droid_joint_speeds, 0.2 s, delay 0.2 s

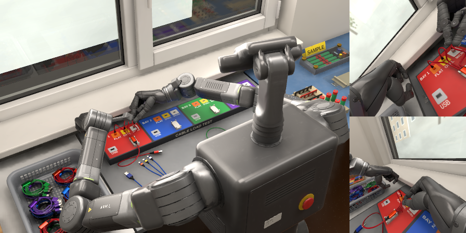R joints 65 17 -68 52 129 -40 -24, 609 48 90, -27 76 -60, 85 48 22, 0, tips 15 38 126, 17 51 125, 6 44 68, -10 41 60, -22 41 55. L joints 47 31 -41 90 23 -65 28, 624 202 66, 18 6 -98, -98 15 -16, 5, tips 18 -32 106, 18 -62 108, 6 -44 74, -10 -40 66, -21 -39 60. Torso joints 243. Base. Camera -482 551 1160, 64 -39 -67, -52 -85 0

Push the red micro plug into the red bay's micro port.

[0.00, 0.01, 0.00, 0.02, -0.01, 0.01, 0.01, 1.00, 0.000, 0.000, 0.000, 0.000, 0.000, 0.000, 0.000, 0.000, 0.000, 0.000, 0.000, 0.000, 0.000, 0.000, 0.000, 0.00, 0.00, 0.00, 0.00, 0.00, 0.00, 0.00, 0.95, 0.000, 0.000, 0.000, 0.000, 0.000, 0.000, 0.000, 0.000, 0.000, 0.000, 0.000, 0.000, 0.000, 0.000, 0.000, 0.000, 0.000, 0.000, 0.00]
